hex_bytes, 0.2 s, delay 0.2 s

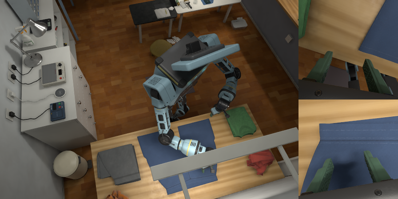R 419 1567 184, 12 93 -36, -93 -2 -37, 58. L 532 1542 613, 1 100 1, -93 1 -37, 58. Base. Camera 2414, 0 90 44, 100 1 0

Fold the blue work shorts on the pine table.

90775989F7EA8778758B986D8E388680881588F8B9800800800
